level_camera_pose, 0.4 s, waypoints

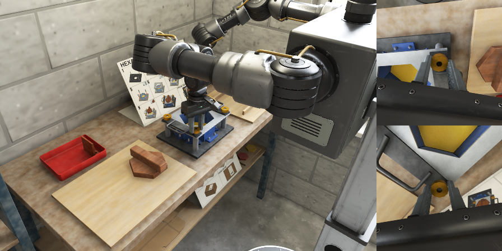R 52 666 1203, 0 100 0, -96 0 -29, 32. L 40 666 955, 0 100 0, -84 0 -55, 31. Camera 786, 1 57 82, 100 -1 0
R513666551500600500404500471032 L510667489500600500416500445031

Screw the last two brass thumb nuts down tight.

R513666551500600500402500519023 L510667489500600500400500490021
